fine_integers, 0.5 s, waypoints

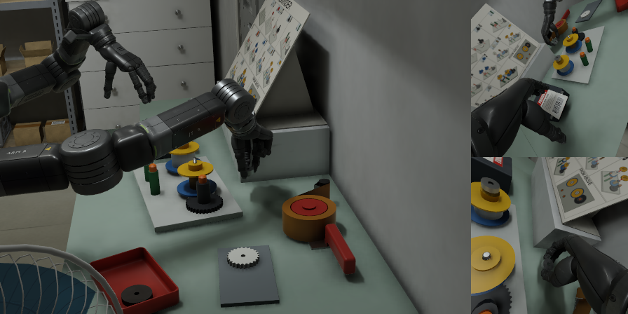R 699 -133 925, -1 0 -100, 54 84 -1, 20, tips 15 29 124, 24 64 125, 6 65 125, -10 42 56, -22 42 51. L 455 197 1018, -1 0 -100, -81 58 1, 96, tips 15 12 123, 21 -106 124, 4 -106 125, -12 -107 122, -28 -105 102. Base. Camera 442 -1449 1537, 16 90 -40, 98 -19 -4
69859,-13267,92497,-8914,-30071,93,2042,1495,2905,12443,2411,6401,12537,576,6492,12522,-1004,4198,5597,-2197,4213,5079,45450,19691,101810,14368,-27889,-58,9600,1542,1193,12309,2131,-10641,12397,385,-10580,12548,-1248,-10657,12177,-2824,-10466,10205,0,0,0

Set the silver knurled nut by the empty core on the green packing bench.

71445,-13443,87984,-10196,-29716,19,556,1687,4366,11986,2283,5678,12348,556,5740,12241,-1054,4148,5664,-2160,4214,5063,45452,19687,101856,14361,-27886,-38,9600,1538,1130,12338,2124,-10552,12461,389,-10597,12546,-1243,-10653,12180,-2792,-10453,10252,-13,8,-1
